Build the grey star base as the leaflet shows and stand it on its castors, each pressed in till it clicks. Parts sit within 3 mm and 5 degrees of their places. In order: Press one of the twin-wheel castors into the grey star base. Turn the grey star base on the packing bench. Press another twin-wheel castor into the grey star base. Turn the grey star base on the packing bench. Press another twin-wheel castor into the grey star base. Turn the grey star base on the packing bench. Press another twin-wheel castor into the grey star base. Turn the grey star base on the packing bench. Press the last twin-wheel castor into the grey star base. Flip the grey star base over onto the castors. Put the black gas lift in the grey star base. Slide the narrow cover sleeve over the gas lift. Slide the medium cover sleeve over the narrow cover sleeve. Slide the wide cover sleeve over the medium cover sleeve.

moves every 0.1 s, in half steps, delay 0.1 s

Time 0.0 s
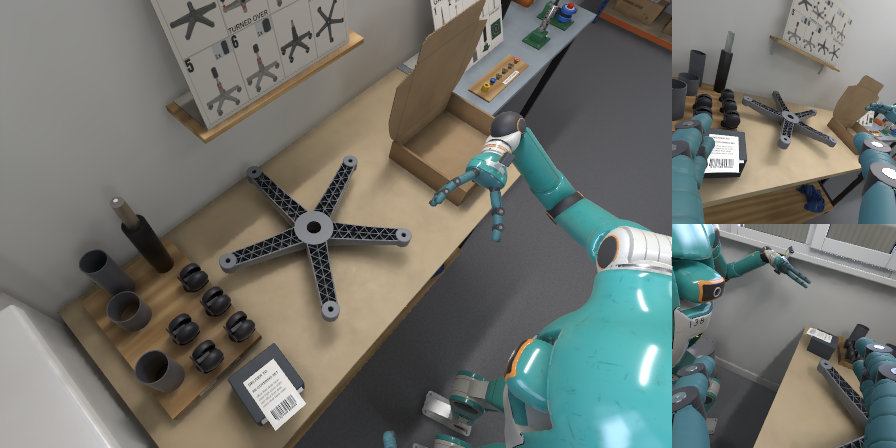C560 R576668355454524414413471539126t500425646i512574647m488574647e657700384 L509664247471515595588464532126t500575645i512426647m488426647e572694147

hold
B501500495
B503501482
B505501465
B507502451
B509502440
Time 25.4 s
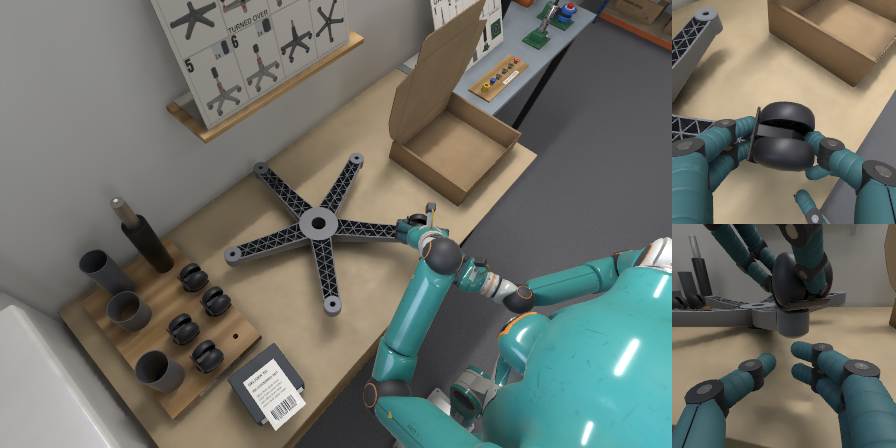C560 R570723360414507551551500586013t500484646i512514646m488514646e693713348 L561706371505572569600498494042t500528643i512468647m488469646e535709275

hold
hold
L500504500t500475491i500524493m500523493
L500510500t500491498i500508499m500508499
L500510500t500501500i500499500m500499500
R495500497500502500500 L497502499t500502500i500498500m500498500
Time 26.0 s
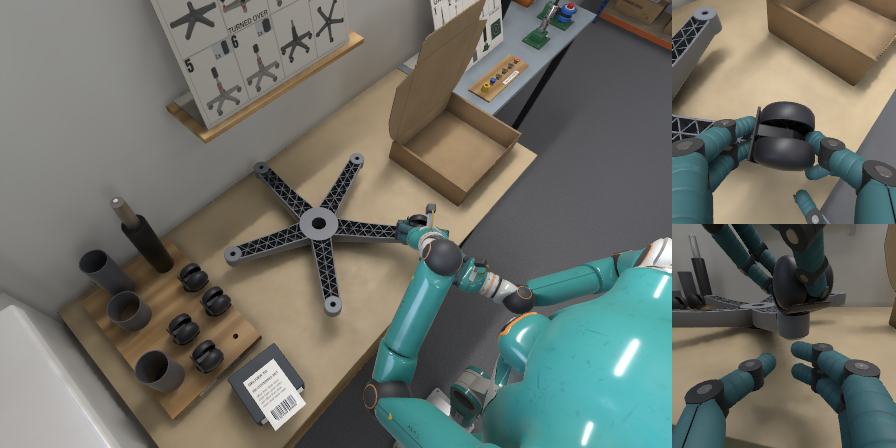C560 R570723359415507551552500586013t500484646i512515646m488514646e693713348 L561707371506572570600499494043t500529644i512468647m488469646e535709274

R478500490497508499500 L496478495t500502500i500497500m500496500
R460498479497514497500 L497454490t500503500i500496500m500495500
R445496471497520497500 L491438484500498500500t500508501i500494500m500493500
R436496470496522495500 L476436478500494500500t500509501m500495500e478474517
R439494485496516495500 L442456470500488500500t500506501i500497500m500497500
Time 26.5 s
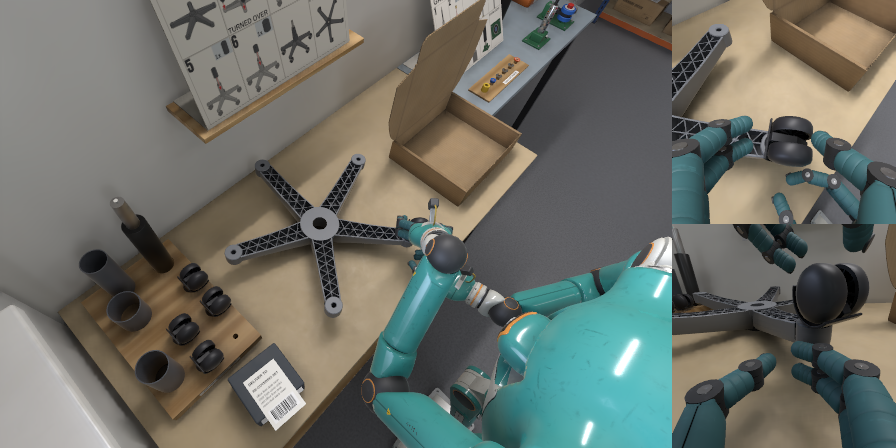C560 R561723355422510561562500579013t500484646i512515646m488514646e682722341 L559696368505571570600499495057t500536645i512462647m488462646e533706277

R447496506499510496500 L408482461500480500500
R463500522499506498500 L395500459500474500500
R478500530e475500522 L391506458501472502500
R494500533500498500500 L389510459501472502500
R507500536500494500500 L387510460501472502500e466506446
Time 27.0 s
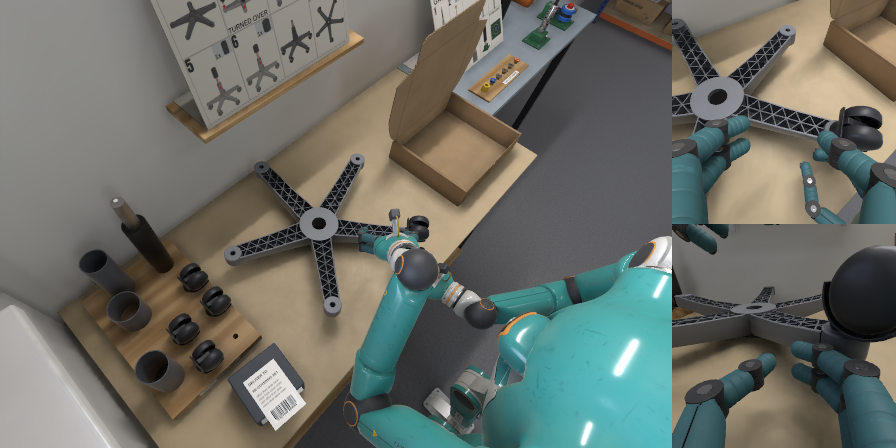C560 R550722359426513566567500574013t500484646i512514646m488514646e665727337 L533693357489571570599499516062t500540645i512461647m488460646e524706269

R516498545500482500500 L387508460503472501500e468502445
R518498559500472500500 L389508459503474501500
R517498574498474501500 L391510458501474502500
R517498587498482501500 L391510458501472502500
R512500593i500500501 L389510459501472502500
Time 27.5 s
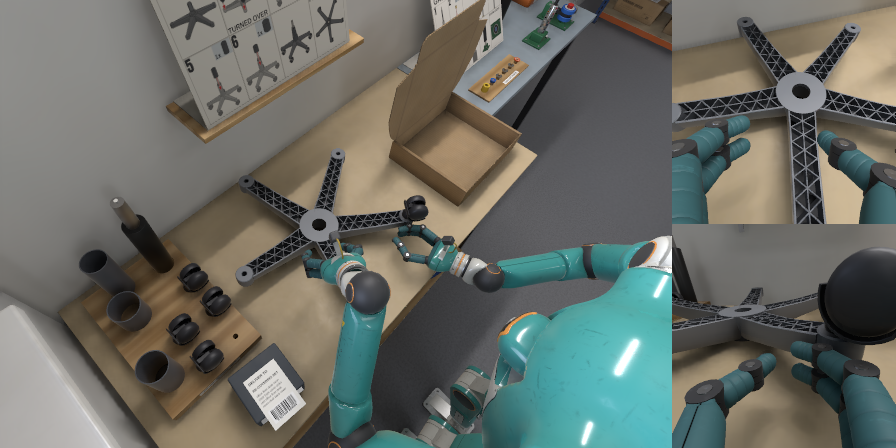C560 R554722375415513552552500585013t500484646i512514646m488514646e676717355 L501696346471570566591500541062t500540645i512461647m488460646e517707255

R504500595500498500500 L389510459501472502500e479492465
R493500592 L389510459501472502500e477490467
R482500591i500501500 L387508460501472502500e481488472
R468500587 L389508461501472502500
R459498584 L391508460501474502500
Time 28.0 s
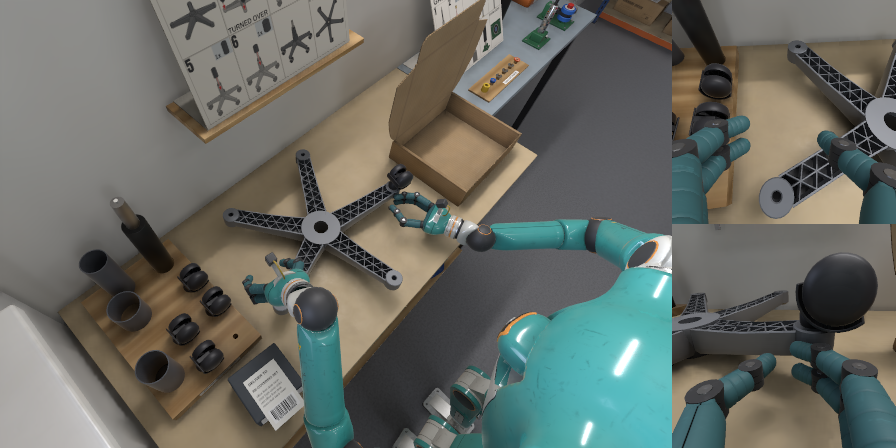C560 R552722400414512550550500587013t500484646i512514647m488514646e678707368 L469698334454569556578500563062t500540645i512461647m488460646e511705246

R451500578 L398514461501476502500
R447500571 L412516467501480502500
R453500563 L436518476
R459500557 L460520485501496502500
R470500545 L483514493
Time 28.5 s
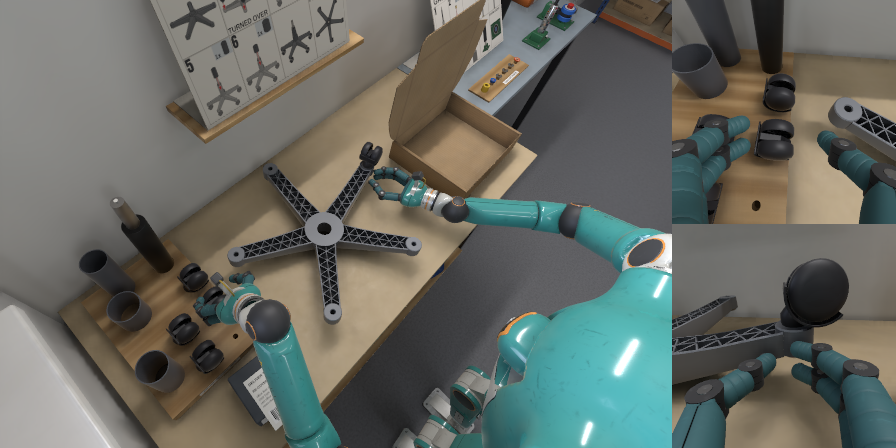C560 R539722420414512550550500587013t500484646i512514647m488514646e663704377 L446702326445568548566500575062t500540645i512461647m488460646e508703242

R481500533 L496504499
R491500518 L500498500500500500500
hold
hold
hold
R520500483 L497526503e502506493
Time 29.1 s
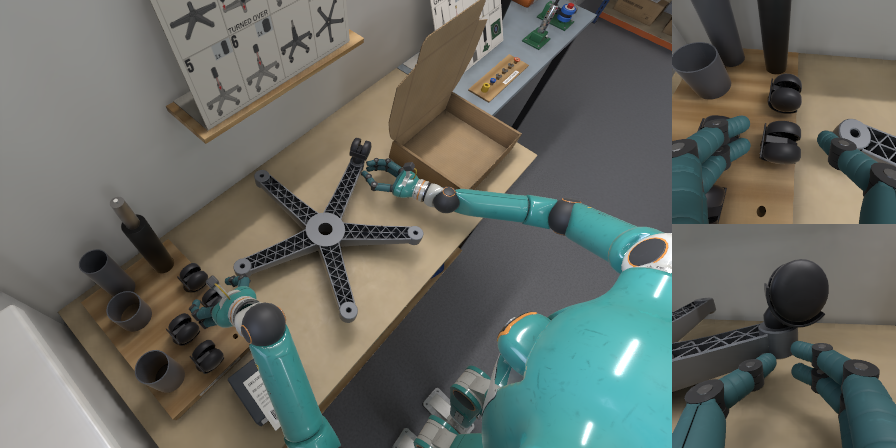C560 R535722426414513550550500587013t500484646i512514647m488514646e657703379 L444703325445568548566500575062t500540645i512461647m488460646e508703242

R542500466 L492550507500498500500e510512493
R562500449 L491558505
R577498436 L492552507
R587502429 L494550506
R588500427 L495538504
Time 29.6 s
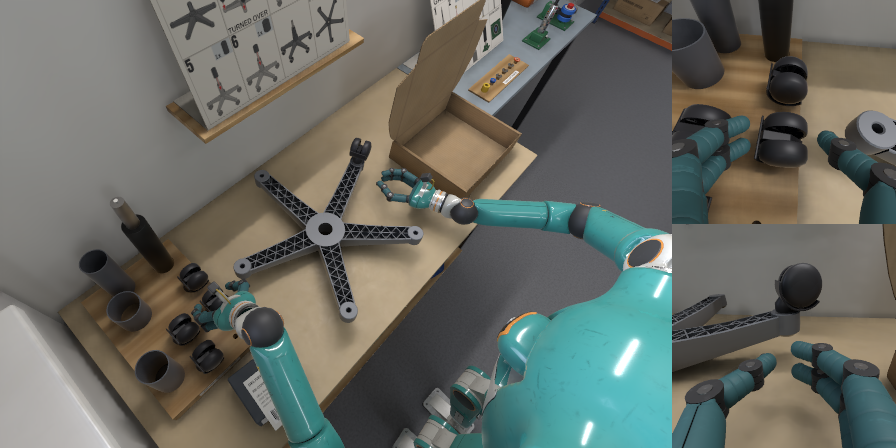C560 R548722415414513550550500586013t500484646i512514647m488514646e671703375 L442715326444568547565500576062t500540645i512461647m488460646e511706241

R588500427e590504445 L497522503
R586500425
R577500417
R564502409503500501500
R541504397503500503500
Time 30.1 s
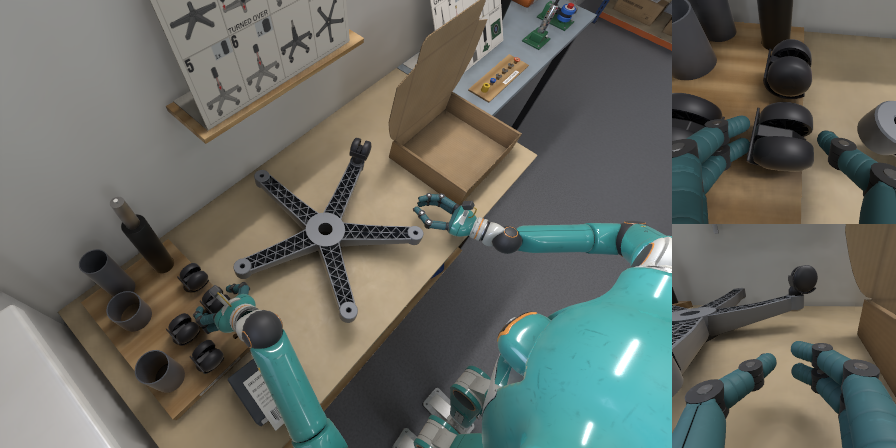C560 R572722394414513550550500586013t500484646i512515647m488514646e696702361 L442720327444568548565500576062t500540645i512461647m488460646e512707241

R520506389504500505500
R500504393502502506500
R488504399502502506500e491546417
R486504423e487536433
R490504449
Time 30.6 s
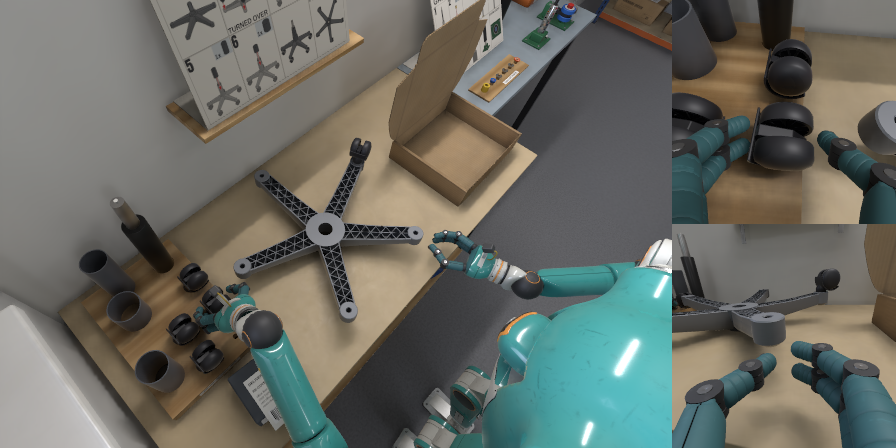C560 R576723363415508552552500585013t500484646i512515647m488514646e700713335 L442720327444568548565500576062t500540645i512461647m488460646e512707241

R494502475501498502500
hold
R500502500500500500500
R500500500
hold
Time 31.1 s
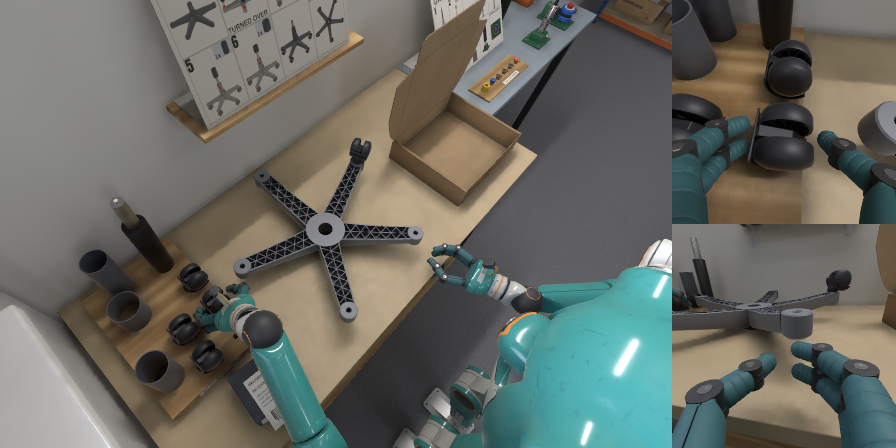C560 R575723359415507552552500586013t500484646i512515647m488514646e700714333 L441720327444568548565500576062t500540645i512461647m488460646e512707241

Lt500496500i500504500m500504500
Lt500495500i500505500m500505500
Lt500495500i500505500m500505500
Lt500495500i500505500m500505500
Lt500495500i500505500m500505500
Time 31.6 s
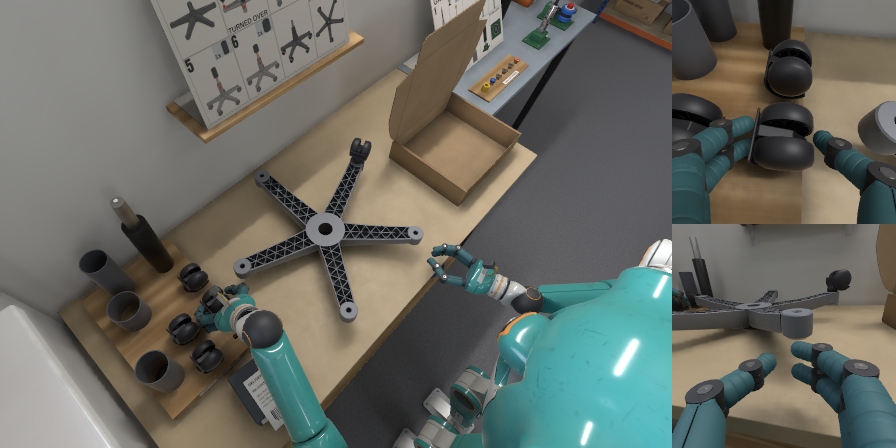C560 R575723359415507552552500586013t500484646i512515647m488514646e700714333 L441720327444568547565500576053t500535645i512465647m488465646e512707241

Lt500495500i500505500m500505500
Lt500499500i500500499m500505500
Li500501500m500501500
Lt500486497i500511498m500510498
Lt500472490i500523494m500521494
